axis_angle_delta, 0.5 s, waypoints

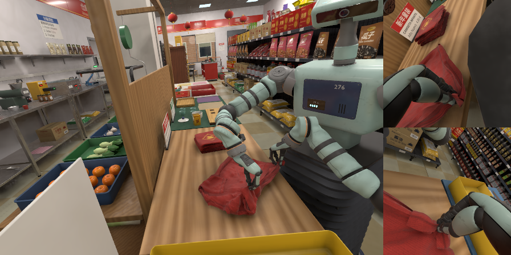R 474 6 905, 0 0 -100, -14 99 0, 0, tips 12 33 105, 19 40 105, 4 42 106. L 244 -71 864, -3 8 -100, -44 90 9, 0, tips 10 -34 106, 19 -42 106, 4 -46 107. Base. Camera 840 373 1333, -39 -84 -37, -89 45 -10

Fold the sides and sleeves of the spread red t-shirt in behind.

right position: -0.1 -0.1 2.9; rotation: 0.96 0.28 -0.01 2.3; thumb: 0.4 2.2 -1.0; index: -0.3 -1.2 -0.6; middle: 0.1 -0.8 -0.5
left position: 0.2 -0.5 1.0; rotation: 0.96 0.26 0.02 2.3; thumb: 0.6 -2.6 -1.0; index: -0.3 1.5 -0.7; middle: 0.0 1.0 -0.5
base: 0.0 0.0 0.0
